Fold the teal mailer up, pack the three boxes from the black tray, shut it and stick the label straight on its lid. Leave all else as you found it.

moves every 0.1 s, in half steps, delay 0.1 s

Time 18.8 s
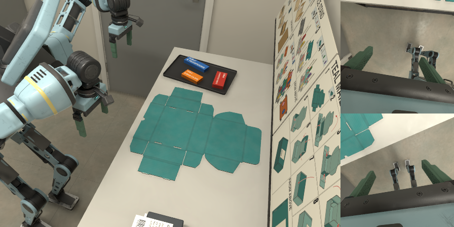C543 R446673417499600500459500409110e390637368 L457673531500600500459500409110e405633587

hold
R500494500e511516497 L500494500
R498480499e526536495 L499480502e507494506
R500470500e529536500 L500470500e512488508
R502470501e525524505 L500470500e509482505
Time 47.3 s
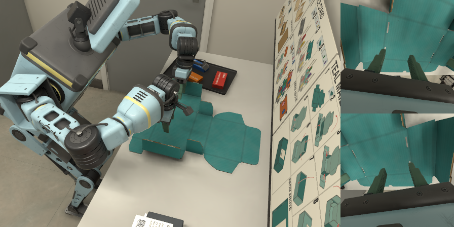C543 R502702447508598519473520406057e447656377 L517702493497598480472480406058e505657581

R405506511490498497508 L414508545506500493508
R411518499491500502500 L426516553507500496500
R420530481490500505511e466500473 L444530563511500499511e484500539
R442548456491500510500 L476546568513500504500e483510543
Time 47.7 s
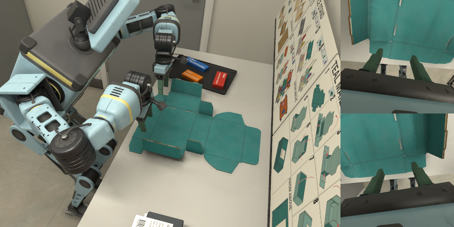C543 R482705447510599511473514405072e440656372 L500704504503599485471487405073e501657590

R463562441494500515500 L501560567514500508500
R485578460496500513500 L508576542510500507500
R498584487 L504584514
R501568498e504528499 L502568501
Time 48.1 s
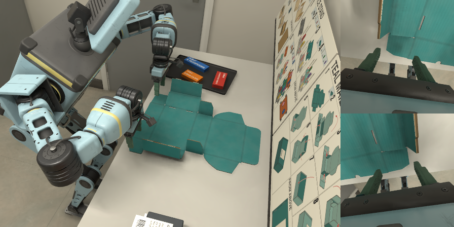C543 R475719438502600507472507404076e436664367 L499719516499600493472493404077e500665596

R500540500 L501540498
R500518500 L498518499500500500500
hold
hold
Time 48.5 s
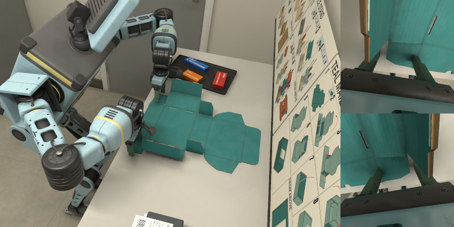C543 R475725438502600506473506404076e436665368 L499725516499600494471494404076e500666596

R499506510 L495508494
R500502521 L493504488
R502500528 L489502480
R505500526 L488502476495500503500
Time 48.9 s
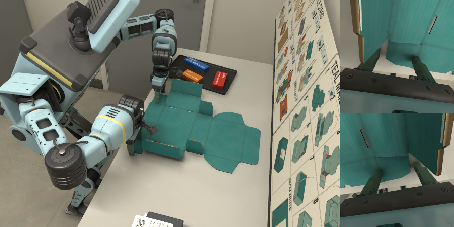C543 R475725440501600505473505404076e439665370 L498726515499600496471496404077e502666593

R503502518 L493502481
hold
hold
R503500509
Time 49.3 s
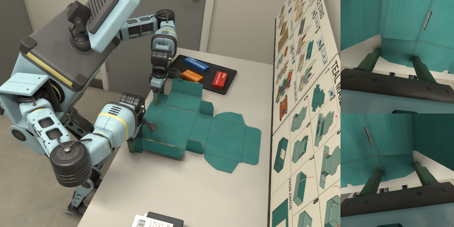C543 R476726442501600504472505404078e441665371 L498726513499600496472496404079e502666592

R503498509 L495498488
R503490511507500498500 L495492488
R503482511509500497500 L496484486491500503500
R503476511509500497500 L496476486489500503500
R502472513509500497500 L496472486489502503500
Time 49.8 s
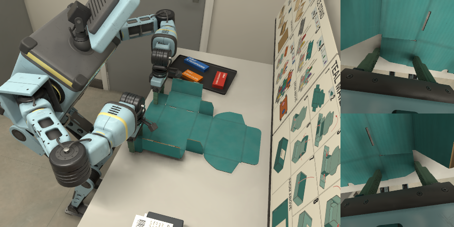C543 R476723442502600506472507404078e439664370 L498724513498600495472494404079e502665593

R504470516509500497500 L494470484489502503500
R504466520512498495500 L494466479489500503500
R507460527515498492500e498496499 L491462472485500502500e496484505
R509460532519498491482e492488498 L489460467479502502481e495486509
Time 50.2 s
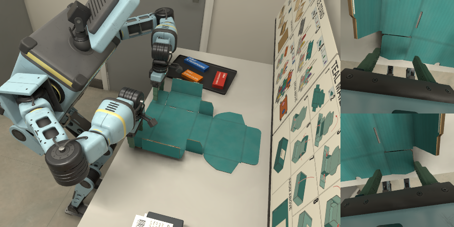C543 R476716444504599511472511405077e438662369 L497716511497599490472490405078e501662594

R510462536522498488500e489490495 L488462463472502502500
R511468541525498485466e488500492 L485470458468502501465
R512488543528498483500e488514490 L485488454468502501500
R512500545527498485490 L485504452470502502490
